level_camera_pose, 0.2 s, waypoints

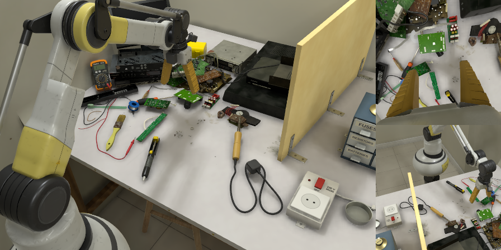R -63 776 1082, 0 100 -1, 85 0 -52, 104. Camera 1635, -3 66 75, 100 4 0
R484694521500600499585500448104

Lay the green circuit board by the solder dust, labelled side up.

R488696531500600500582500443108
